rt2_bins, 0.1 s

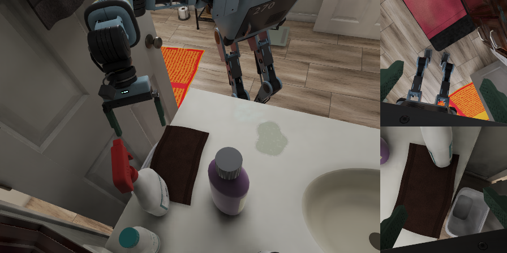R 502 -679 160, 43 -8 -90, -20 -98 0, 109. L 401 -1 265, 0 0 -100, 0 -100 0, 110. Camera 870 -619 620, -55 10 -83, 37 92 -13

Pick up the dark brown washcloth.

0 133 126 123 125 117 126 16 128 128 128 128 128 128 0
